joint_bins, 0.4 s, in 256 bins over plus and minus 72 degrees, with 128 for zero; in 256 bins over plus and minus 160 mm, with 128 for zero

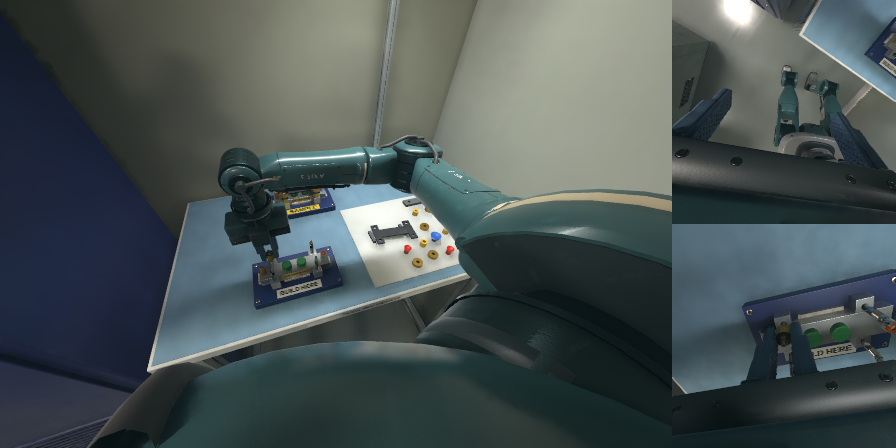R joints 75 31 -79 104 -102 96 -92, 431 -95 73, 0 0 -100, -29 -96 0, 16. L joints 148 55 -109 121 -48 100 -116, 300 217 337, 0 0 -100, 0 -100 0, 110. Torso joints 451. Base. Head -34 46. Camera 96 -46 476, 58 -40 -71, -57 -82 0

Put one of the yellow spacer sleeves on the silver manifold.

127 128 127 128 127 127 128 1 128 128 128 128 128 128 128 255 128 128 128 128 128 128
